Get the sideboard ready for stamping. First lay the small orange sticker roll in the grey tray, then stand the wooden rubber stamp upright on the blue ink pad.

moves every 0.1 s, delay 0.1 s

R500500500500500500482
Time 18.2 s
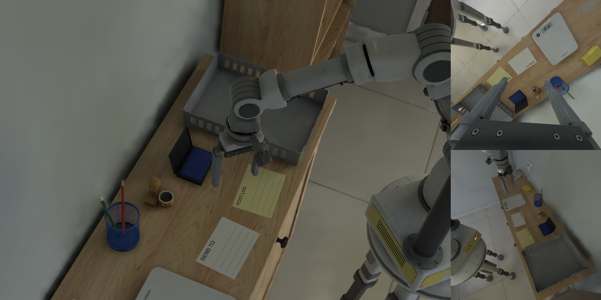C551 R528819486500600500408500461080e608725491

R496505504500498500500
R491513510501496501500
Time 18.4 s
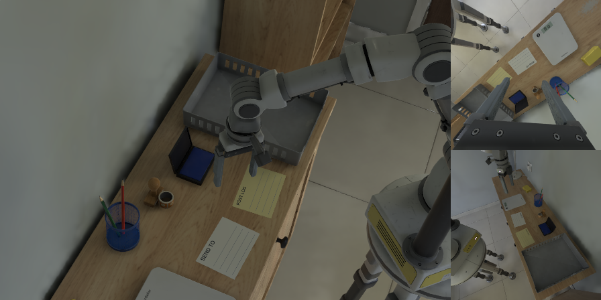C551 R527821487500600500408500460062e607726491

R483522518502491502500
R478530524502487502500
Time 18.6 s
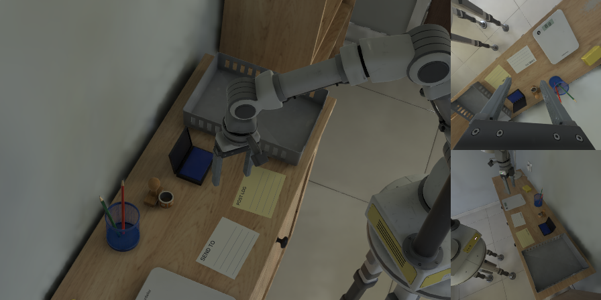C551 R525824490499600501410500456062e604728492

R475534528502484502500
R475534528503482503500
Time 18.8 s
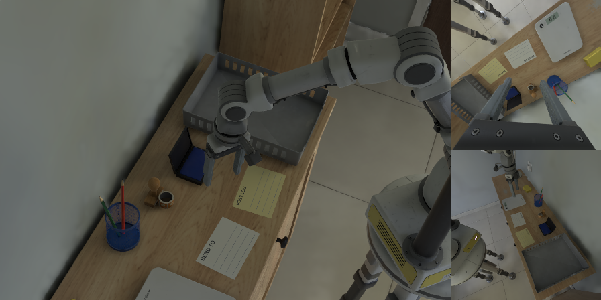C551 R519831495498600502416499446062e598732494

R476532526503481504500
R476531525503482504500
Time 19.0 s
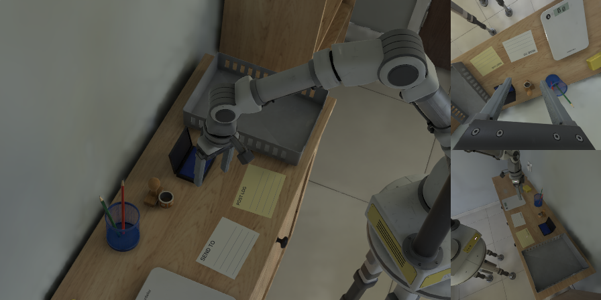C551 R514838501495600504424498435062e594736497

R476531525503482503500
R476531525504482503500
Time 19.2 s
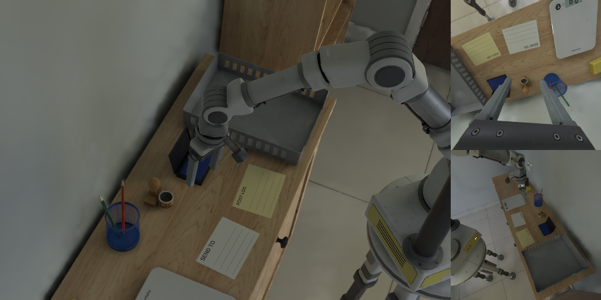C551 R509845506492600505433498425062e589740499

R476533526503482504500
R476535526503482504500
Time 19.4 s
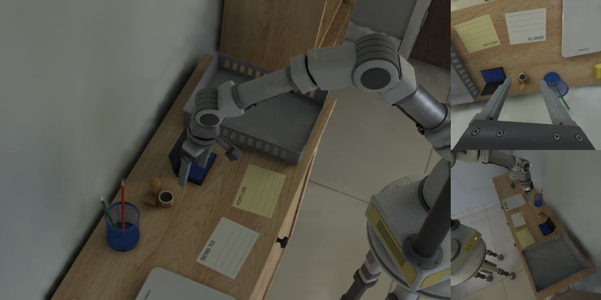C551 R504851511489599506444499417062e585745503

R476539526503483503500
R476541524503486502500
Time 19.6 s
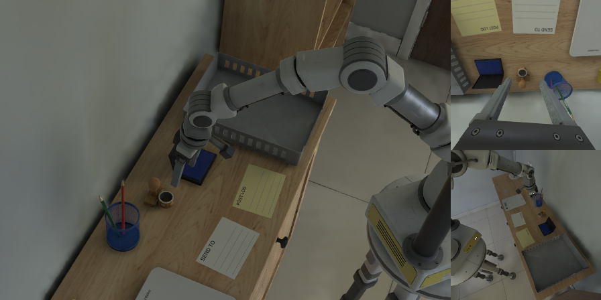C551 R499859516486599506455499411062e580752506

R480540521502491502500
R486535515
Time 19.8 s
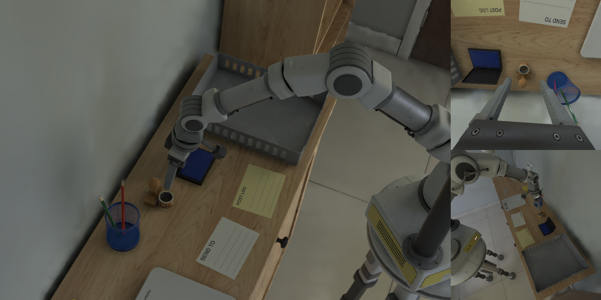C551 R494868520485599507461500408062e576760509

R492527509500499501500
R496519504
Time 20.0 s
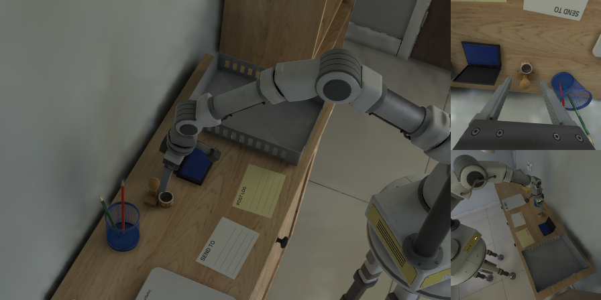C551 R492875523484599507462500407062e574765511

R498511502
R500504500
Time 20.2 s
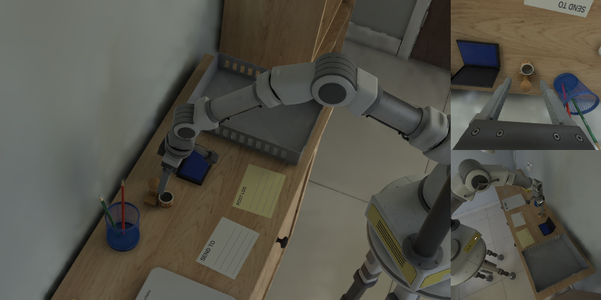C551 R492877523484599507462500407062e573767511

hold
hold
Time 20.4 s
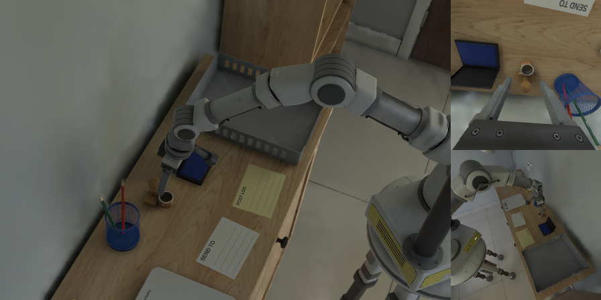C551 R492877523484598507462500407062e573767511

hold
R500510499
R500520499
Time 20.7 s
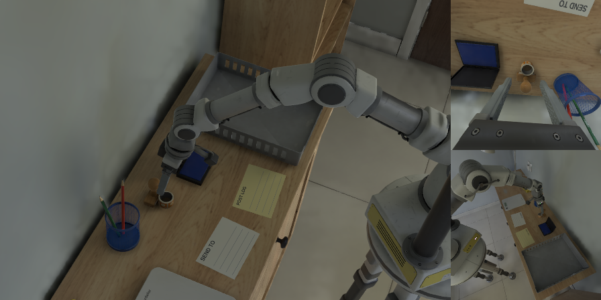C551 R492877523484598507462500407062e573767511

R500528500
R500530500
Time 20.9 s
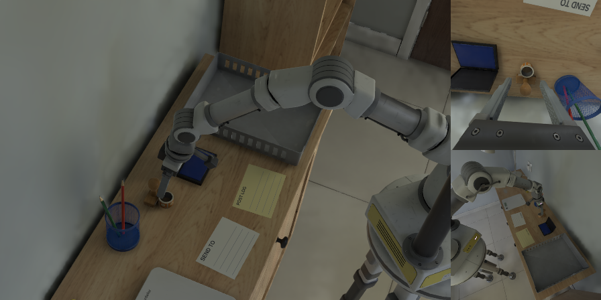C551 R492882523484599507462500407062e571771511

R500528500
R500523499
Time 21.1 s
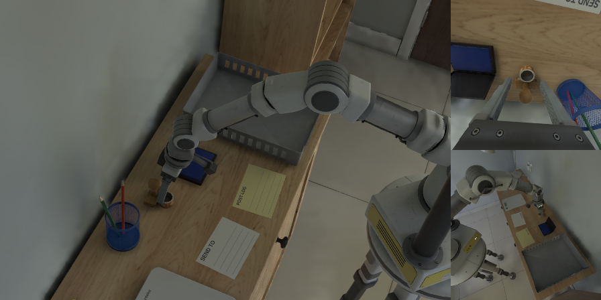C551 R492888523484599507462500407062e570775511

R500517500
R500511500
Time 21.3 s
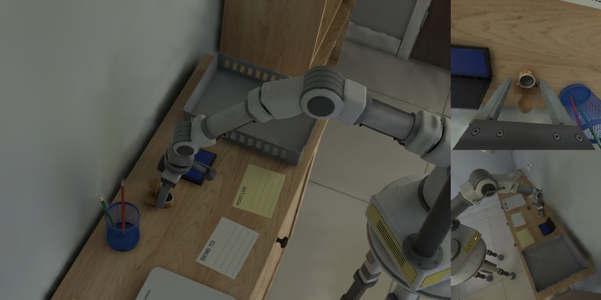C551 R492893522484599507462500407062e569778511

R500506500
hold
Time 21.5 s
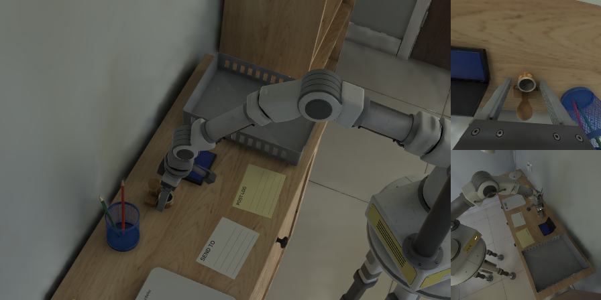C551 R492895523484598507462500407062e568779511

R500500500
hold
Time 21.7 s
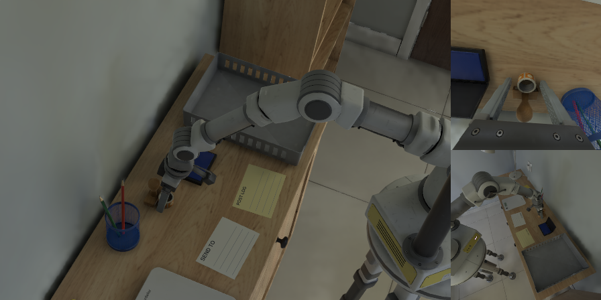C551 R492895523484598507462500407062e568779511

hold
R500500500500500500474
hold
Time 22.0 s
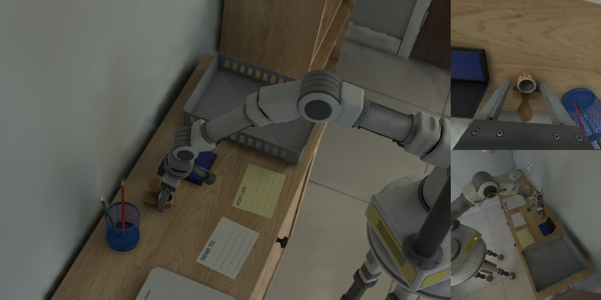C551 R492895523484598507462500407061e568779511

hold
hold
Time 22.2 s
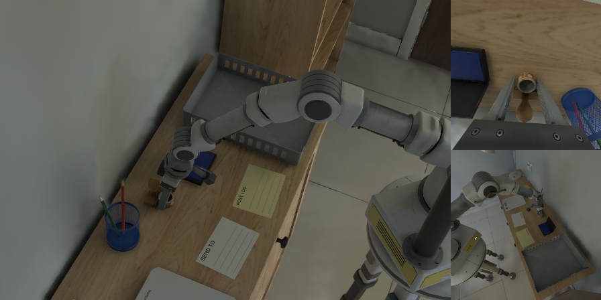C551 R492895523484598507462500407038e568779511

hold
hold
R504489500500500500497
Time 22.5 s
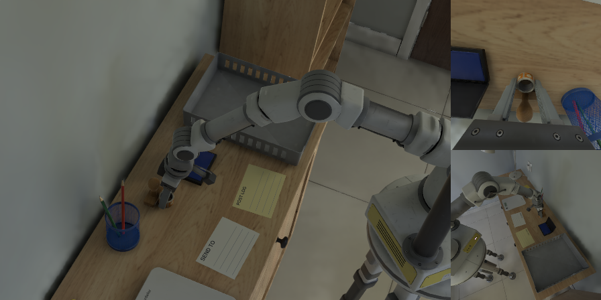C551 R492895522484598507462500407038e568779511

R509477500
R516464505
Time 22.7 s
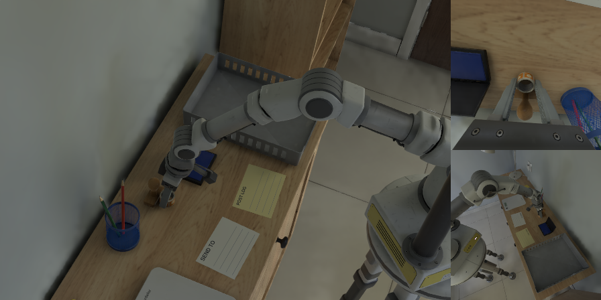C551 R493890523484598507462500407038e570774511

R522460513
R527462524
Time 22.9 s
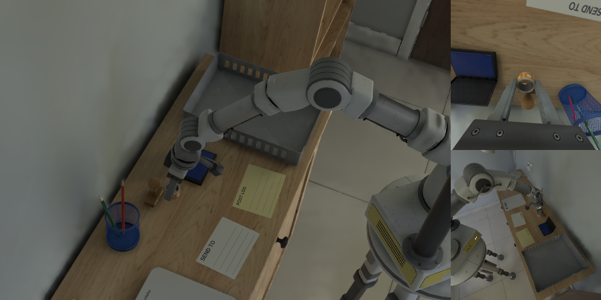C551 R498882525484598507462500407038e574765513

R530470534
R530481542
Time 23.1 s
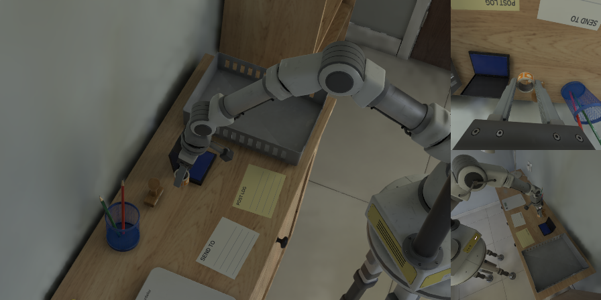C551 R504876532483598507462500407038e579758517

R529488547
R529495548
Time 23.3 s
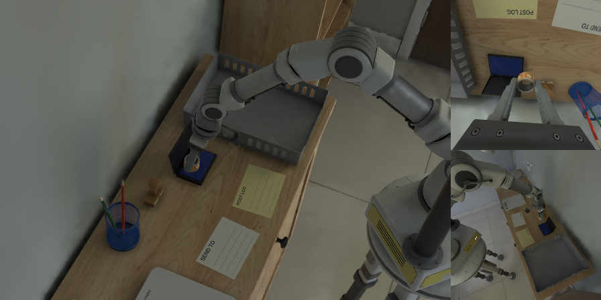C551 R509873541484598507462500407038e583754522

R528498549
R527500550
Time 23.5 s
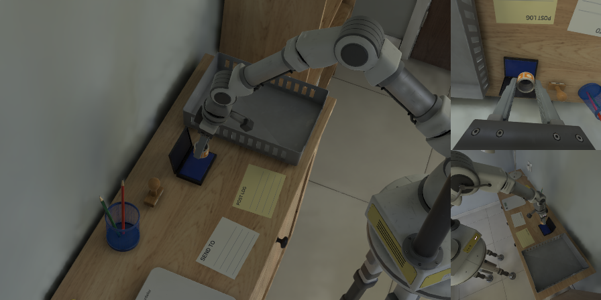C551 R515872552484598507462500407038e587753529

R527500550
R527501550
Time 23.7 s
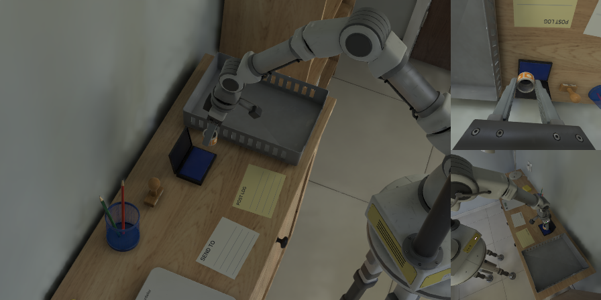C551 R520872562484598507462500407038e590753535

R527501550
R527504550
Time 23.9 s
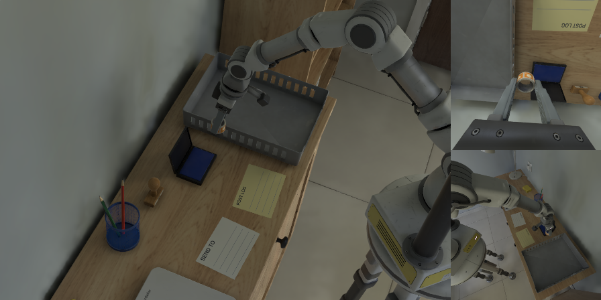C551 R527873576484598506462500407038e594754541

R526508549
R525515546
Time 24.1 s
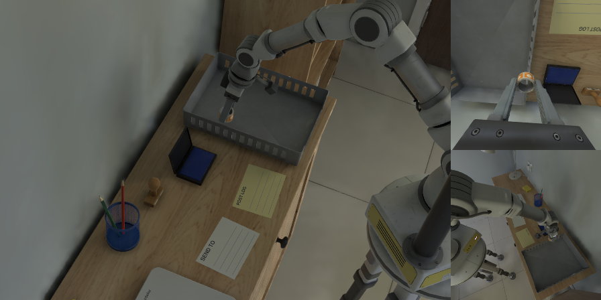C551 R531874583484598506462500407038e598756547

R523521541
R517527531
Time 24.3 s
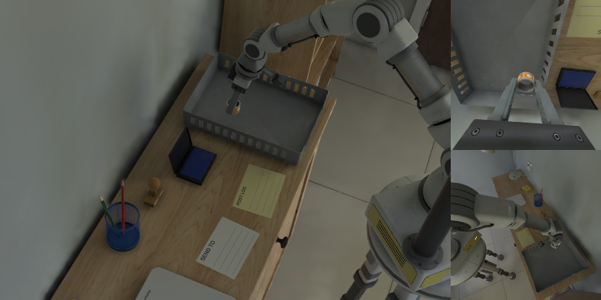C551 R535878592484599506462500407038e600760553

R510529520
R504524509
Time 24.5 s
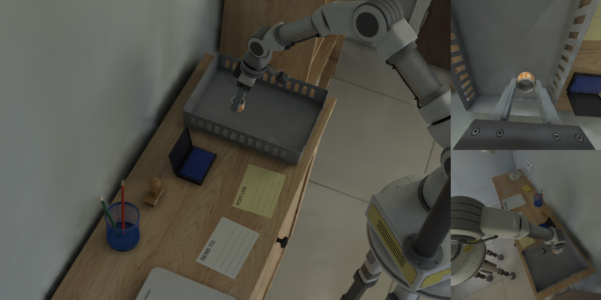C551 R538884597484599506462500407038e600765557

R502516504
R501508501
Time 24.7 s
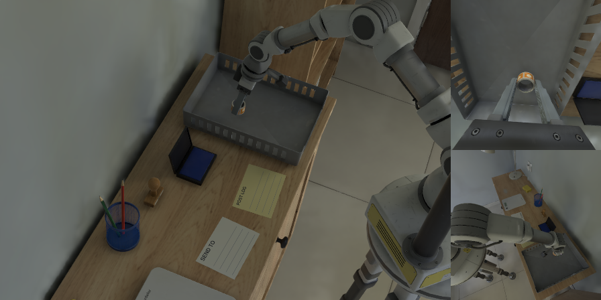C551 R538888598484599506462500407038e600767558

hold
hold
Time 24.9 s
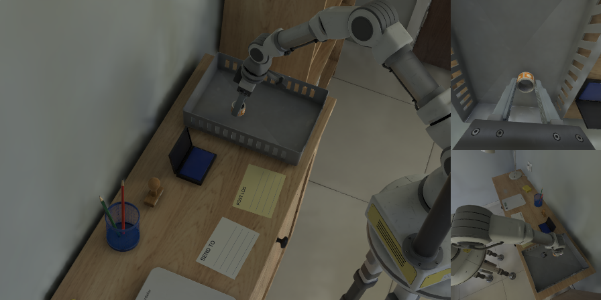C551 R538889598484598506462500407038e600768558

hold
hold
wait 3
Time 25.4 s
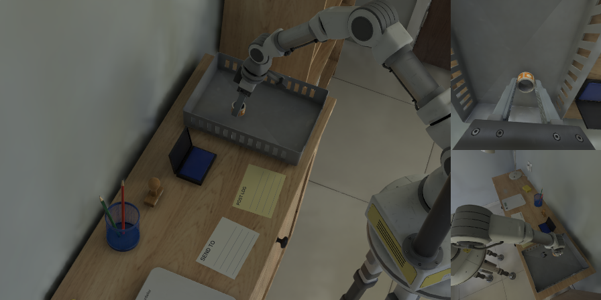C551 R538889598484598507462500407038e600768558

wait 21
R499507500
R499514500
R500515500
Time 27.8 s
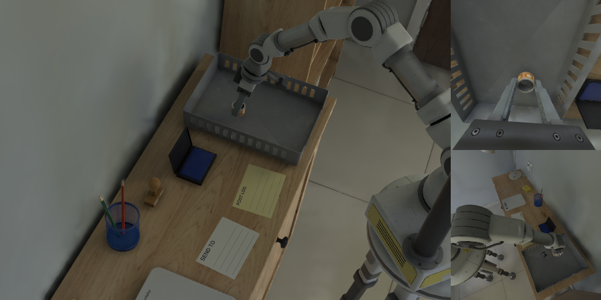C551 R538890598484598507462500407038e599770558

R500510500
R500505500
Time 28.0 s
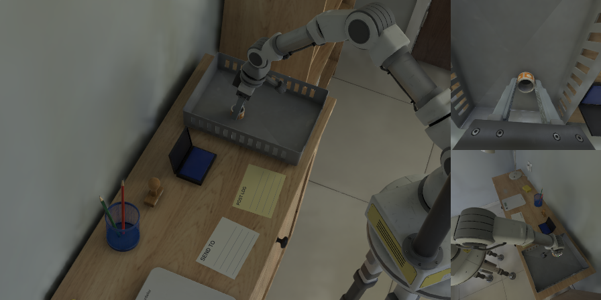C551 R538893598484598507462500407038e598771558

hold
hold
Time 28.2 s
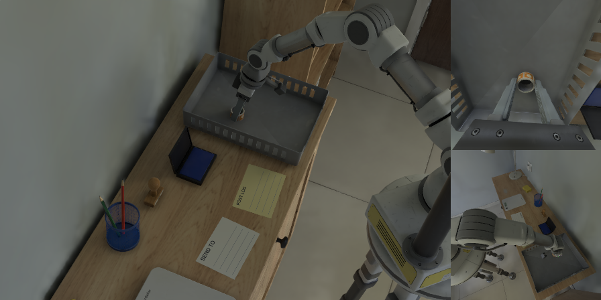C551 R538894598484598507462500407038e598771559

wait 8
R500501500500500500524
hold
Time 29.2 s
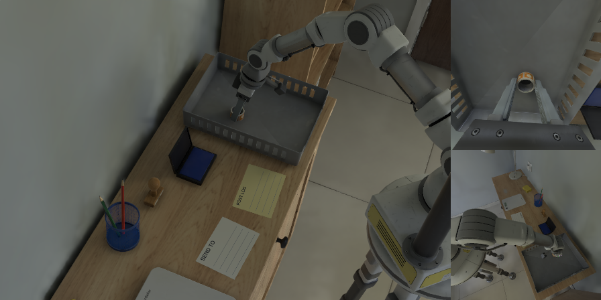C551 R538894598484598507462500407038e598771559

hold
hold
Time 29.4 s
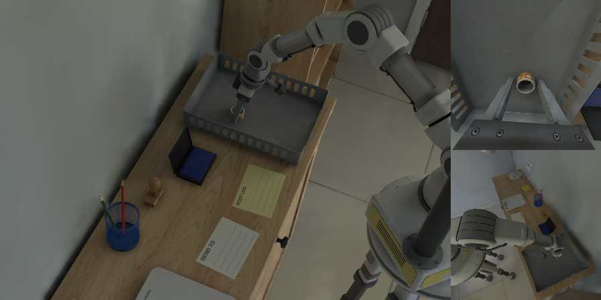C551 R538894598484598506462500407062e598772559

hold
R500493500
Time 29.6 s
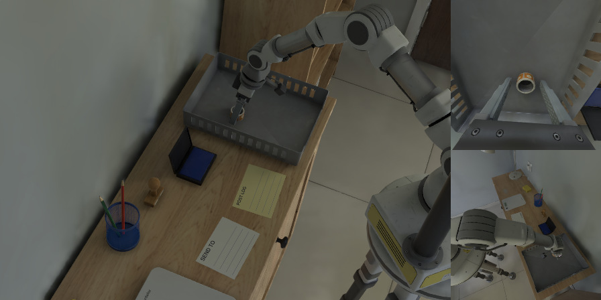C551 R538894598484598507462500407062e598772559

R500481500
R499467498
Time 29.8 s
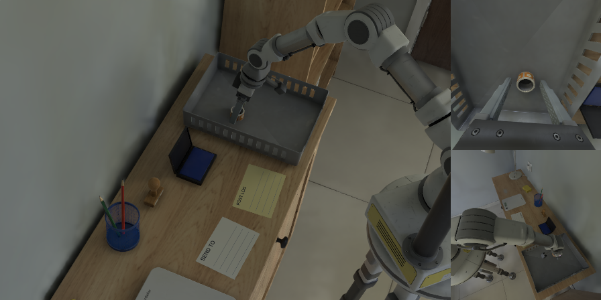C551 R538891598484598507462500407062e599769558

R496456495
R489456486
